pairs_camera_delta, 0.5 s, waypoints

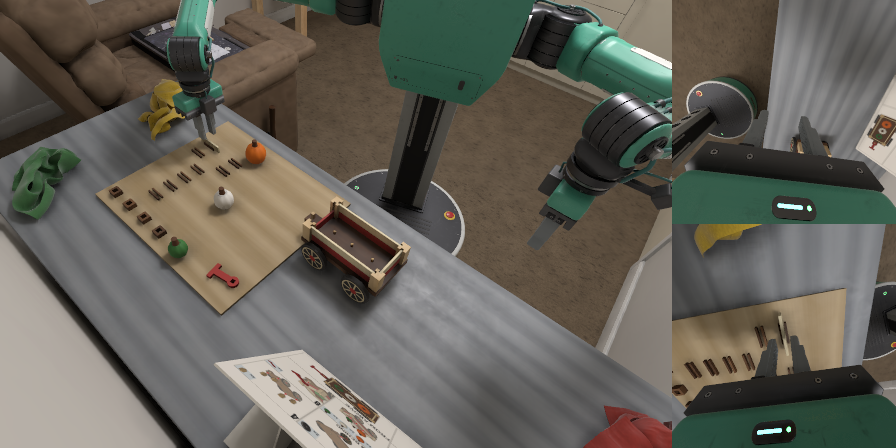R -336 -240 1025, -5 63 77, 65 -57 51, 20. L 344 13 654, -8 63 78, -66 55 -51, 46. Camera 724, 6 -63 -78

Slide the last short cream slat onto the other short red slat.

R: position x=-1 y=+20 z=+23 rotation rx=-0.2 ry=-0.2 rz=+0.0 | L: position x=+0 y=+0 z=+0 rotation rx=+0.0 ry=-0.1 rz=+0.1
